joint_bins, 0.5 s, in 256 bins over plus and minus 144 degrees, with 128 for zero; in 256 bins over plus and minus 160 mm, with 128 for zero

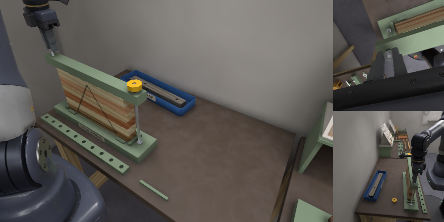R joints -50 29 71 -1 80 51, 370 365 1076, 1 0 -100, -1 -100 0, 18. Torso joints 499. Base. Camera 26 -363 1363, 64 45 -62, 58 -81 2

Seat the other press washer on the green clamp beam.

128 128 128 128 127 128 35 128 128 128 128
